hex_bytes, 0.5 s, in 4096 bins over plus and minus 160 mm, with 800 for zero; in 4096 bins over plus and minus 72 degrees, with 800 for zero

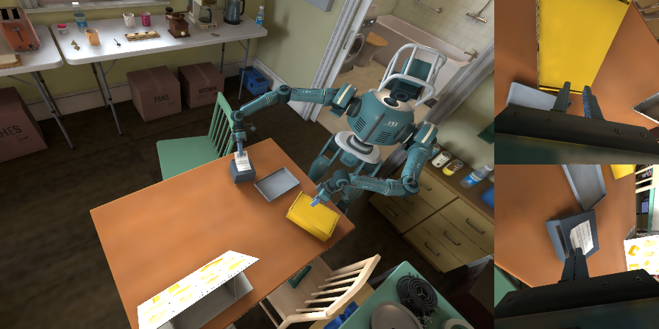R 125 1031 944, 21 75 -62, 25 -66 -71, 0. L 490 996 643, -23 97 -1, -52 -14 -84, 24. Base. Camera 1147, 12 76 64, 99 -16 0

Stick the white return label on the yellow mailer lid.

8029AA56D7747FB7FFFD38609697577DA7A47F8C70800800800
